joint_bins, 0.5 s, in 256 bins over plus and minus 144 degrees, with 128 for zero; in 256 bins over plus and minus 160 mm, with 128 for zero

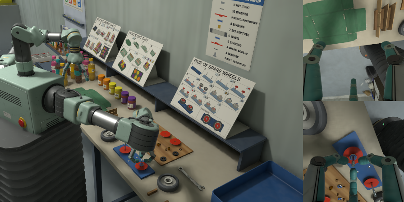R joints 82 95 -104 133 -131 88 97, 261 -434 47, 0 0 -100, -14 99 0, 27, tips 0 -22 132, 19 10 132, -19 10 133. L joints 108 40 -95 104 -113 114 -64, 478 192 250, 0 0 -100, 0 -100 0, 142, tips 0 82 147, 71 -41 147, -71 -41 147. Torso joints 409. Base. Camera -640 -1026 923, 76 46 -46, 54 -84 4

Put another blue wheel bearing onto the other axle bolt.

136 120 126 123 131 133 128 49 128 128 128 128 128 128 128 128 128 128 128 128 128 128 128 128 255 128 128 128 128 128 128 128 128 128 128 128 128 128
